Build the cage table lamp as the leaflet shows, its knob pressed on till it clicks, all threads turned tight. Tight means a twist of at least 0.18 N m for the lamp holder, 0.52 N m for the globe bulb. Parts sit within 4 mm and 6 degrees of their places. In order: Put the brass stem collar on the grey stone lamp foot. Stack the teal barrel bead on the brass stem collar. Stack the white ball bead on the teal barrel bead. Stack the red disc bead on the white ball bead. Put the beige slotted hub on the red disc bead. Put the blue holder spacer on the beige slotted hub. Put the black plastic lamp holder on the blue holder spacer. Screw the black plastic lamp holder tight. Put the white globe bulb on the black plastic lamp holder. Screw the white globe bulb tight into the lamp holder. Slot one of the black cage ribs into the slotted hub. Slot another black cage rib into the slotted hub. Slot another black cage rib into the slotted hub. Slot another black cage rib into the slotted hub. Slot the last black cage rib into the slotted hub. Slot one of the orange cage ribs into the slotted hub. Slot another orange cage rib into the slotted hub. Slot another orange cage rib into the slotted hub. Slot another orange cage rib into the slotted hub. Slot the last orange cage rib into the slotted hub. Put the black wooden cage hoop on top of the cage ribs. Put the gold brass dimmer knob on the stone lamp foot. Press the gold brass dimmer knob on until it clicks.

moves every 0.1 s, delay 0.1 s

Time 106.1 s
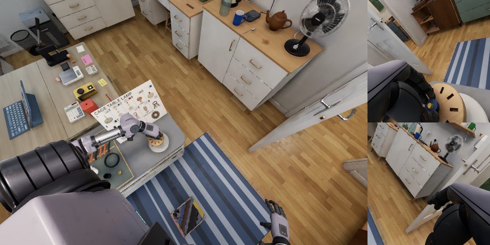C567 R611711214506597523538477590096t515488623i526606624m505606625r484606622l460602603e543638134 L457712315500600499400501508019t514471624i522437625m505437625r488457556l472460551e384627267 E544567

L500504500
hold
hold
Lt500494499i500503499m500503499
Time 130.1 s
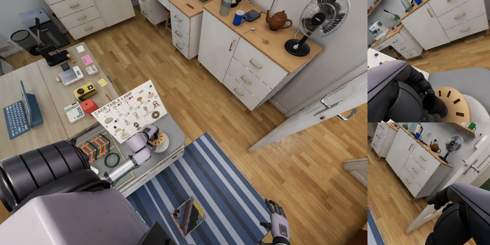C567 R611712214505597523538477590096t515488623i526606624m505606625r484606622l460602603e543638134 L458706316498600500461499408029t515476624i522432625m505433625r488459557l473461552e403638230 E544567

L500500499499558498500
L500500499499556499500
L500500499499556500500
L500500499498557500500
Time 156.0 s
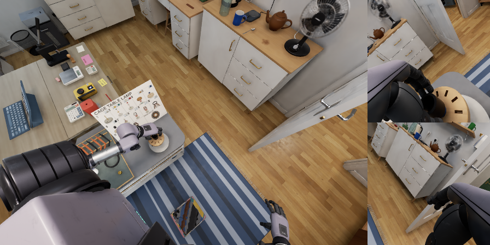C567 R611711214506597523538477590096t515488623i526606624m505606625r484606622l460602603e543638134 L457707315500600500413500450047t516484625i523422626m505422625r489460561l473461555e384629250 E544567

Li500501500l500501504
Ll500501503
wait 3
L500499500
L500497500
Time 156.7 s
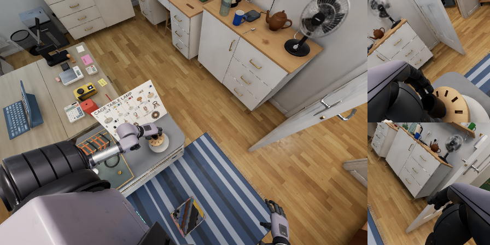C567 R611711214506597523538477590096t515488623i526606624m505606625r484606622l460602603e543638134 L458707315500600500413500450046t515484625i523423626m505423625r489460565l473462559e384629250 E544567

L500491500
L499484499
L496478496501506503500t500503500i500497500m500497500
L491476491502514508500t500504500i500496500m500496500
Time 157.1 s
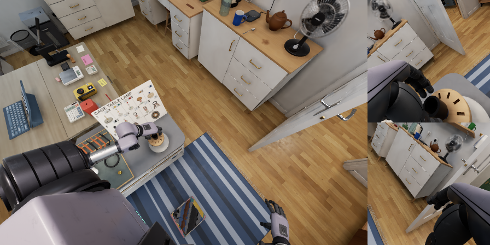C567 R611711214506597523538477590096t515488623i526606624m505606625r484606622l460602603e543638134 L458703315500600501413500450046t515484625i523423626m505423625r489460566l473462559e382627251 E544567

L485479486504521513500
L479487481504526515500
L474495477503529516500
L471500475502529516500
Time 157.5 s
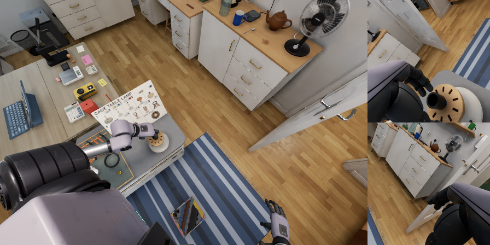C567 R611711214506597523538477590096t515488623i526606624m505606625r484606622l460602603e543638134 L451695309484598508404486477053t515487625i524419626m505419625r489460566l473462559e373616257 E544567

L467505472500530516500
L464509470499530516500
L463511470497530516500
L461513469496530516500
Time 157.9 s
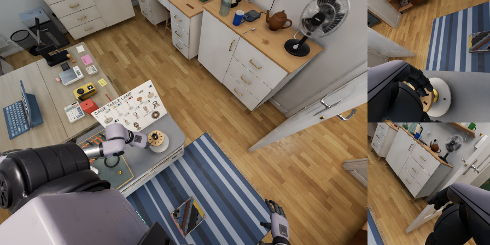C567 R611711214506597523538477590096t515488623i526606624m505606625r484606622l460602603e543638134 L436696298468592521409464519053t515487625i524419626m505419625r489460566l473462559e368609256 E544567

L458516468494529515500
L458517469493528515500
L458518469493528515500
L459518469492527515500
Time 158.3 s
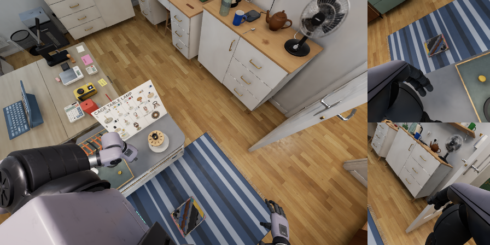C567 R611712214506597523538477590096t515488623i526606624m505606625r484606622l460602603e543638134 L418702285459586530436449558053t515487625i524419626m505419625r489460566l473462559e369610244 E544567

L457519469491527516500
L458520471491526516500
L459521473490526516500
L458521473489526517500
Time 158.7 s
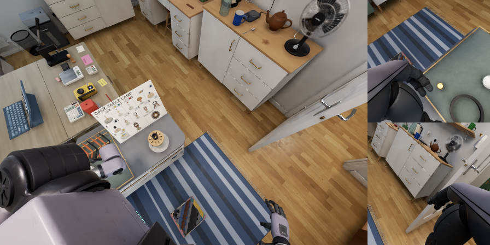C567 R611711214506597523538477590096t515488623i526606624m505606625r484606622l460602603e543638134 L400710273455581538476448582053t515487625i524419626m505419625r489460566l473462559e377614227 E544567

L458522475489526518500
L460523476488526518500
L461524478488527518500
L462524483488526517500
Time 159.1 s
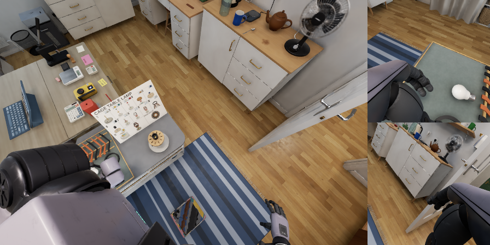C567 R611711214506597523538477590096t515488623i526606624m505606625r484606622l460602603e543638134 L382719262451576543523464590053t515487625i524419626m505419625r489460566l473462559e387619216 E544567

L464525487488525517500
L467525492489524516500
L474523497491519513500
L481520502494512508500
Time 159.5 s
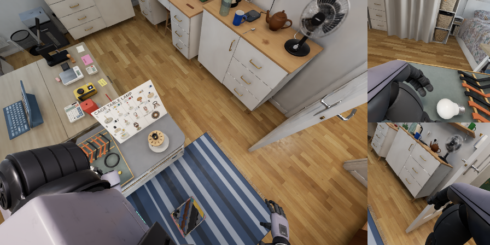C567 R611711214506597523538477590096t515488623i526606624m505606625r484606622l460602603e543638134 L366729257450572548561490578053t515487625i524419626m505419625r489460566l473462559e395626215 E544567

L488515504497507504500
L495506502
L499502500
hold
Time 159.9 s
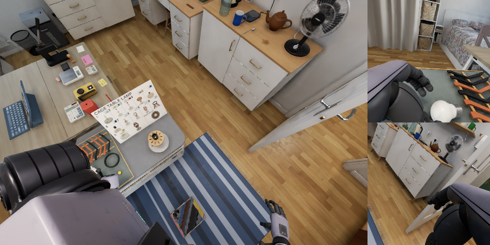C567 R611711214506597523538477590096t515488623i526606624m505606625r484606622l460602603e543638134 L360735257450571550571500570053t515487625i524419626m505419625r489460566l473462559e398631219 E544567

hold
L500500500
L499501500
L496506503
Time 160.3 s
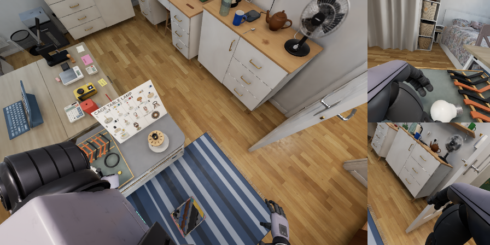C567 R611711214506597523538477590096t515488623i526606624m505606625r484606622l460602603e543638134 L360735257450571550571500570053t515487625i524419626m505419625r489460566l473462559e398631219 E544567

L493512507500499500500
L491513509
L491512509
L492510507
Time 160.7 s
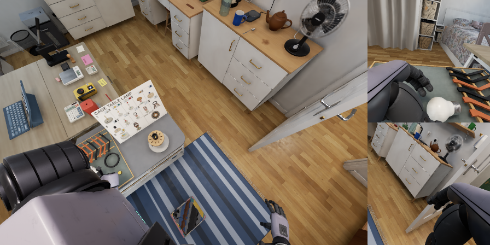C567 R611711214506597523538477590096t515488623i526606624m505606625r484606622l460602603e543638134 L357739260450571550570500571053t515487625i524419626m505419625r489460566l473462559e400634223 E544567

L495508506t500497500i500502500m500502500
L498504503t500494500i500505500m500505500
Li499508500m500509500
Lt500495500i500505500m500505500
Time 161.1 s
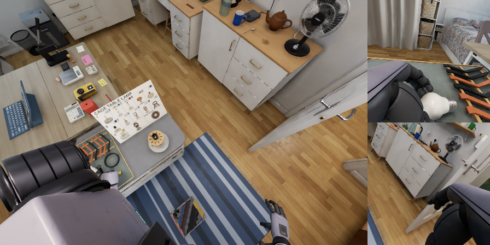C567 R611711214506597523538477590096t515488623i526606624m505606625r484606622l460602603e543638134 L355742262450571550570500571049t515485625i523421626m505421625r489460566l473462559e401637227 E544567

Lt500496500i499506500m500505500
Lt500496500i500501500m500504500
Lt500496499i500503499m500503499
Lt501490498i500505499m500504499r500499498l500500498
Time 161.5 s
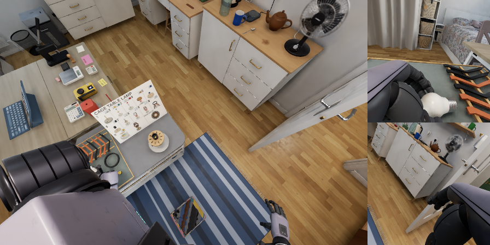C567 R611711214506597523538477590096t515488623i526606624m505606625r484606622l460602603e543638134 L355742262450571550570500571039t515481625i523427626m505428626r489460566l473462559e401637227 E544567

Lt501488497i499507498m500505498r500500497
Lt501491498i500505499m500503499r500500497l500500497
Lt500490499i499507499m500505499r500500497
Lr500500497l500500498
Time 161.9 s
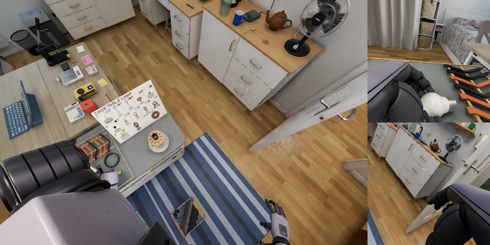C567 R611711214506597523538477590096t515488623i526606624m505606625r484606622l460602603e543638134 L355742262450571550570500571037t515480624i523427625m505429625r489460563l473462557e401637227 E544567

Ll500500498
Lt501489498r500499497l500500498
hold
L500499500r500499497l500499498
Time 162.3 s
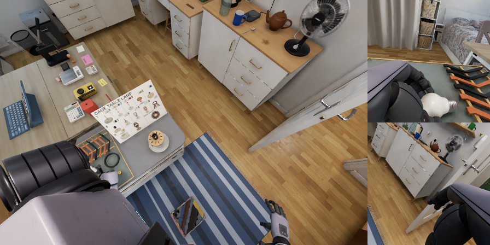C567 R611711214506597523538477590096t515488623i526606624m505606625r484606622l460602603e543638134 L355742262450571550570500571037t514480625i523428625m505429625r488459559l473462554e401637227 E544567

L500490500
L501480501499500499500
L507471505498498496500r500499499l500499498
L515465510496497493500t502488498
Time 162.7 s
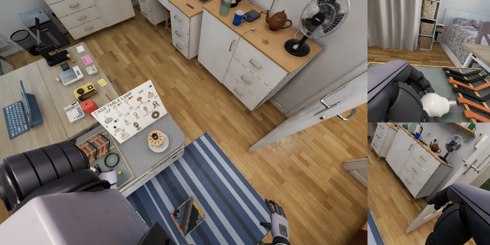C567 R611711214506597523538477590096t515488623i526606624m505606625r484606622l460602603e543638134 L356736262451572549570500571037t515480624i523428625m505429625r488459557l473461552e398634225 E544567

L524463515494496491500t502487497i499507498m500506498r500499499l500499499
L531464519492495488500t502485497i499508499
L536466522491495487500l500499500
L538469523491496487500m500506498
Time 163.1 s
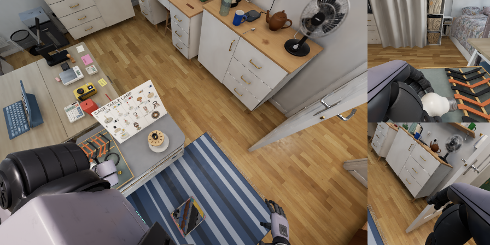C567 R611711214506597523538477590096t515488623i526606624m505606625r484606622l460602603e543638134 L367721269460583538565496576037t515480624i523428625m505429625r488457556l472460551e385622222 E544567

L540472523492496487500
L540474523492497488500
L542474524491497489500
L541477524491497489500
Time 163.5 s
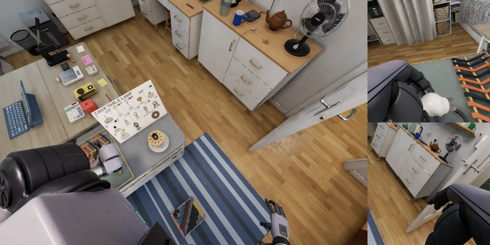C567 R611711214506597523538477590096t515488623i526606624m505606625r484606622l460602603e543638134 L385709278474593526560494580037t515480624i523428626m505429625r488457556l472460551e376617232 E544567

L542478524492498489500
L542478525492498489500
L542479524492498490500
L543478525492498490500
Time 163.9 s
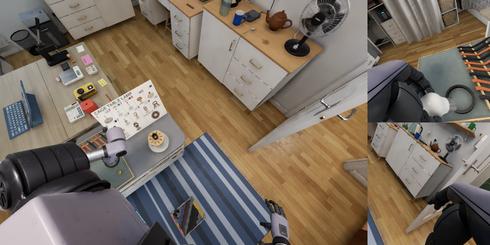C567 R611711214506597523538477590096t515488623i526606624m505606625r484606622l460602603e543638134 L403700287489598514557494582037t515480624i523428626m505429625r488457556l472460551e372615251 E544567

L544479525492497489500
L542481525492497489500
L543481525491497489500
L545482525491496487500
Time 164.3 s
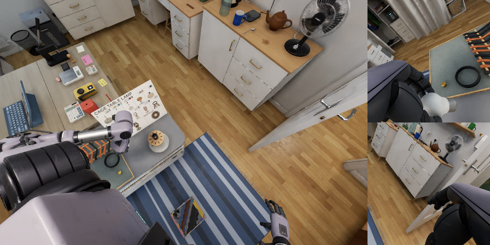C567 R611712214506597523538477590096t515488623i526606624m505606625r484606622l460602603e543638134 L421691297504600503553496584037t515480624i523428626m505429625r488457556l472460551e372612274 E544567

L544484526491495486500
L543486526491494485500
L544489527489493482500
L542494525489492481500
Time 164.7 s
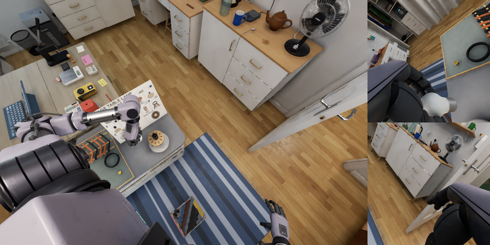C567 R611711214506597523538477590096t515488623i526606624m505606625r484606622l460602603e543638134 L441684307525596490546497589037t515480624i523428626m505429625r488457556l472460551e379611290 E544567

L536503521489491481500
L528512517490492483500
L515516510495496490500
L505515503499498496500
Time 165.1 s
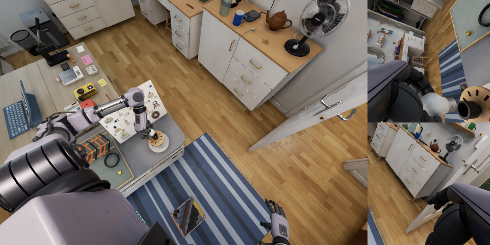C567 R611711214506597523538477590096t515488623i526606624m505606625r484606622l460602603e543638134 L456686315549585480536501593037t515480624i523428626m505429625r488457556l472460551e388619293 E544567

L501510500500499499500
Lt500490498i500506498m500504499
hold
hold
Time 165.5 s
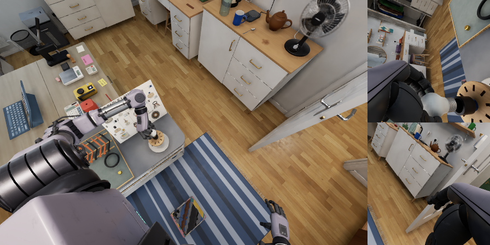C567 R611711214506597523538477590096t515488623i526606624m505606625r484606622l460602603e543638134 L456689315551584481535500594037t515480624i523428625m505429625r488457556l472460551e391624291 E544567

L500500500501500500500i500506499
L500502500504500500500
L500504499506500500500
L500505499
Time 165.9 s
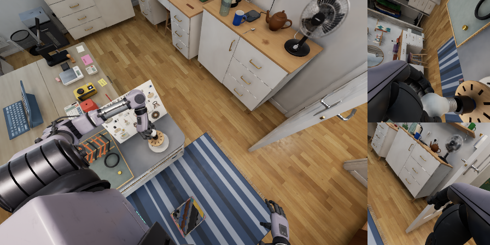C567 R611711214506597523538477590096t515488623i526606624m505606625r484606622l460602603e543638134 L456690316551585484535497594037t515480624i523428625m505429625r488457556l472460551e390623291 E544567

L501505500
L501506500501500499500
L500506500
L499506500
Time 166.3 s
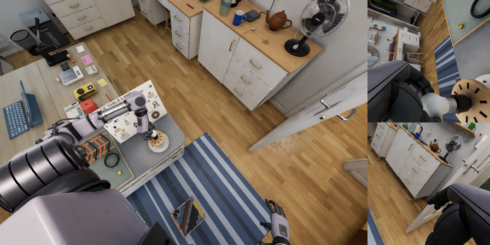C567 R611711214506597523538477590096t515488623i526606624m505606625r484606622l460602603e543638134 L456692315552585486535494593037t515480624i523428625m505429625r488457556l472460551e390625289 E544567

L500505500
L501505500
L500505500
L500504500
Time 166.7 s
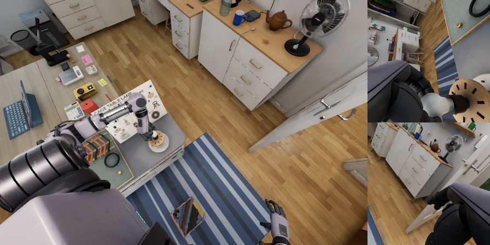C567 R611711214506597523538477590096t515488623i526606624m505606625r484606622l460602603e543638134 L456694315552585486535494593037t515481624i523428625m505430625r488457556l472460551e392626288 E544567

L500500500t501487498
Lt502486498i500506499m500504499
hold
Li500507499m500505499
L500500499
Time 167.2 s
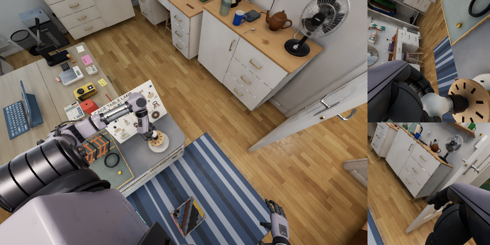C567 R611711214506597523538477590096t515488623i526606624m505606625r484606622l460602603e543638134 L456694316552585486535494593037t515480624i523428625m505429625r488457556l472460551e392627288 E544567

hold
Lt501489498i500506499m500504499
Lt500495500i500502500m500502500
Lt500500499i500499500m500499500
Lt500501500
Li500499500m500499500
Lt500501500i500499500m500499500
Lt500501500i500497500m500497500
Lt500505500i501494500m500493500r500501502l500501502
Li501494500m500493500r500501505l501502505
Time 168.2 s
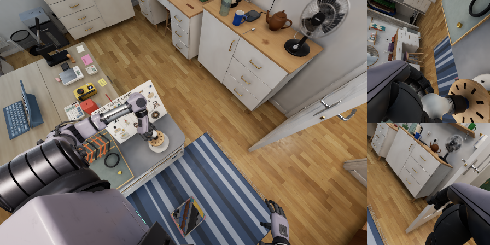C567 R611711214506597523538477590096t515488623i526606624m505606625r484606622l460602603e543638134 L456694315552585486535494593043t515483624i523425625m505426625r488457556l472460551e392627288 E544567

Lt500503500r500502507l501503506
Lr500502506l500502505
Lm500499500r500501505l500501504
hold
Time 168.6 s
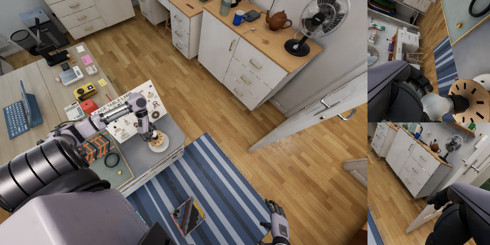C567 R611711214506597523538477590096t515488623i526606624m505606625r484606622l460602603e543638134 L456694315552585486535494593052t515487624i523420625m505420625r489460563l473463557e392627288 E544567

Lr500500502
L500500500500499501500
L500500499500488502500r500500501
L500500497500474503500
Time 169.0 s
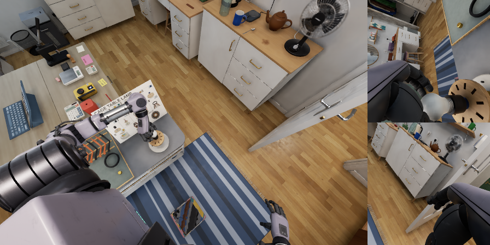C567 R611711214506597523538477590096t515488623i526606624m505606625r484606622l460602603e543638134 L457694315551585488533494594052t515487624i523420625m505420625r489460566l473463559e392627288 E544567

L499500496500460505500
L501499495500450506500
L503499495498446506500
L503499495497446505500
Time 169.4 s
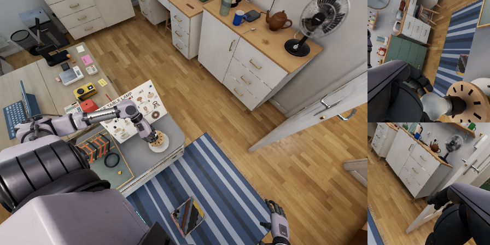C567 R611711214505597523538477590096t515488623i526606624m505606625r484606622l460602603e543638134 L457695315542589517473494596052t515487624i523420625m505420625r489460566l473463559e379612288 E544567

L504499496497447503500
L505499497497450502500
L506499498495448502500
L506499499495445501500
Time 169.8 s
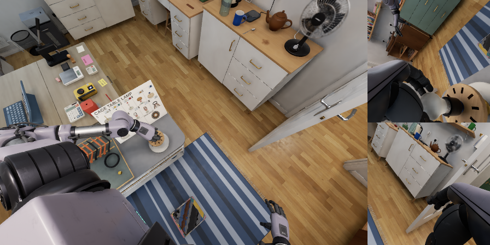C567 R611712214506597523538477590096t515488623i526606624m505606625r484606622l460602603e543638134 L457695315514593534414495550052t515487624i523420625m505420625r489460566l473463559e371606279 E544567

L505499500495443500500
L504499501495441499500
L504499503495442498500
L502499503496442497500
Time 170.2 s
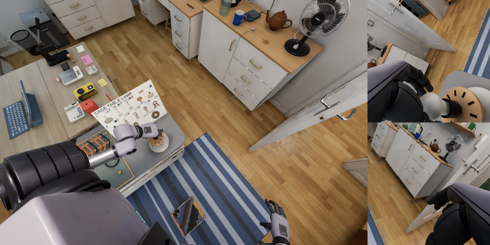C567 R611711214506597523538477590096t515488623i526606624m505606625r484606622l460602603e543638134 L458695315488596525405496470052t515487624i523420625m505420625r489460566l473463559e381625246 E544567

L501499503497442496500
L501500502497443496500
L500499503498442495500
L499499503500442495500
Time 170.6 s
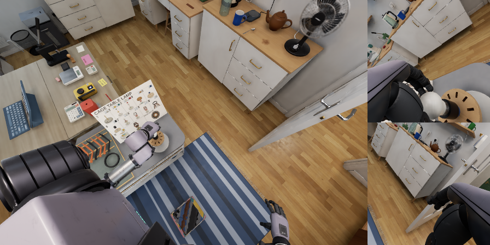C567 R611711214506597523538477590096t515488623i526606624m505606625r484606622l460602603e543638134 L458695315482598505459497409052t515487624i523420625m505420625r489460566l473463559e405639227 E544567

L498500502501441495500
L499500501503442495500
L499500501504443495500
L499500500505442496500
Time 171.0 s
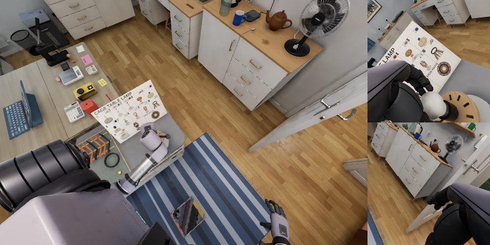C567 R611711214506597523538477590096t515488623i526606624m505606625r484606622l460602603e543638134 L458694315492600495542498409052t515487624i523420625m505420625r489460566l473463559e425646226 E544567

L498499500505445497500t500497500i500503500m500503500
L499499499504455499500t500493500i499506500m500506500
L499499499503467500500t500490500m500505500
L500500499502482500500t500495500i500505500m500505500
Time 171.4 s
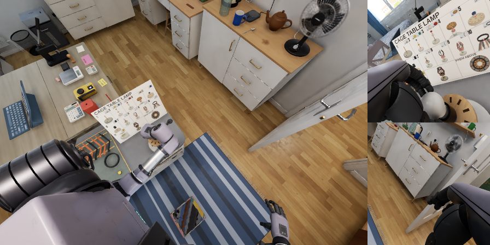C567 R611711214506597523538477590096t515488623i526606624m505606625r484606622l460602603e543638134 L457694315500600499592500460044t515483624i523424625m505424625r489460566l473463559e437650236 E544567

L500500500t501501500i500505500m500505500
Lt501498500i500502500m500501500
Lt502491498i500503499m500502499r500500498l500499499
L501500500499505500500t501483497i500505499m500504498r500500497l500500497
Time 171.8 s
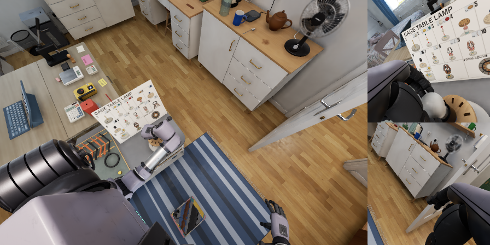C567 R611712214506597523538477590096t515488623i526606624m505606625r484606622l460602603e543638134 L457694315500600500595500469041t514482625i523427626m505427625r489460566l473463559e439651238 E544567

L500500500499518500500t501483496i499507498m500506498
L499500500500532500500t501484497i499509498m500507498r500500497l500500498
L500500500500545500500r500500497l500500498
L500500500500552500500l500500498
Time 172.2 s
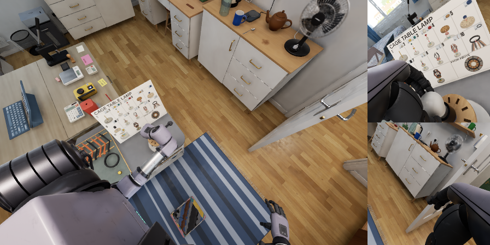C567 R611711214506597523538477590096t515488623i526606624m505606625r484606622l460602603e543638134 L457694315499600499580500439038t515479624i523426625m505427625r489460562l473462556e435649233 E544567

L500500500500555499500r500500497l500500498
L500500500500555499500
L500500500501555499500r500499497l500499498
L500500500500556498500
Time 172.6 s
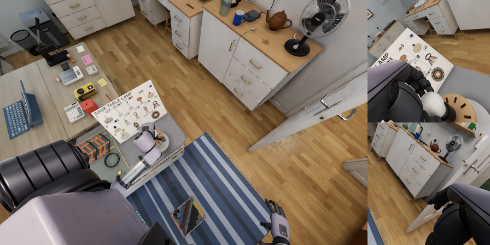C567 R611711214505597523538477590096t515488623i526606624m505606625r484606622l460602603e543638134 L457694315498600499511499401038t515479624i523427625m505427625r489460559l473462554e417643224 E544567

L501500500500557498500
L501500499500555499500r500499498l500499498
L501500499499555499500
L501500499498555499500
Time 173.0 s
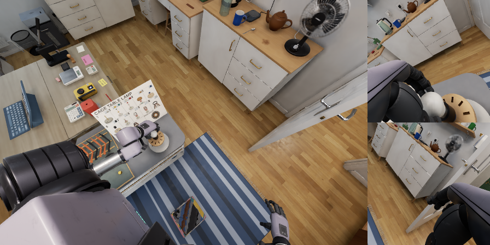C567 R611712214505597523538477590096t515488623i526606624m505606625r484606622l460602603e543638134 L458695315498600500434499425038t514479624i523427625m505427625r488458556l473461552e388631238 E544567

L500500499498554499500
L500500499499553499500
L500501499498552499500
L500501499498552500500
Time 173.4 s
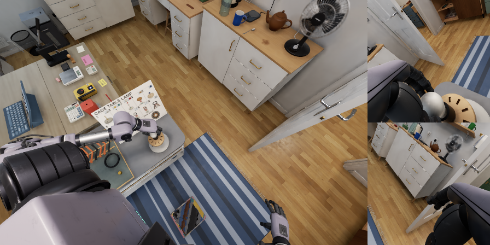C567 R611712214506597523538477590096t515488623i526606624m505606625r484606622l460602603e543638134 L457695315498600501400499494038t514479624i523427625m505427625r488458556l472461551e373614270 E544567

L500500498498555499500
L500500498498555499500
L500500498498556500500
L500500498498555500500t501489498i500506499m500505499r500499500l500499500
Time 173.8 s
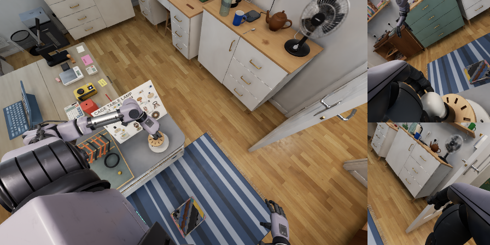C567 R611712214506597523538477590096t515488623i526606624m505606625r484606622l460602603e543638134 L457695315500600501426499568038t514480624i523427625m505427625r488458556l472461551e381618284 E544567

L500500498498545501500t500497500i500501500m500501500r500499500
L500500499499535501500t500500499i500499500m500499500r500501500l500501500
L500500499499519501500t500500499r500501500l500501500
Lt500499500i500498500m500498500
